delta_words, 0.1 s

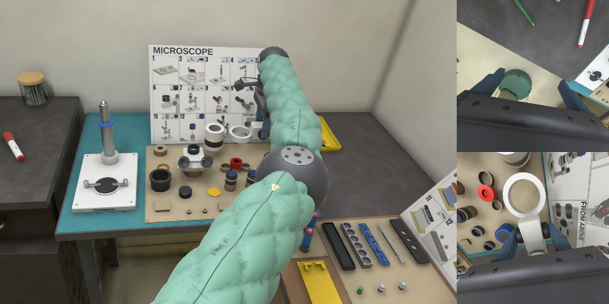R 157 590 942, 0 100 0, -17 0 98, 60. L -580 425 594, 0 100 0, 90 0 44, 110. Camera 680, 6 59 81, 100 -10 0

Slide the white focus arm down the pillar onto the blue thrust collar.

R left 15 up 52 near 6 ccw 3 close 10 L near 1 tipaway 0
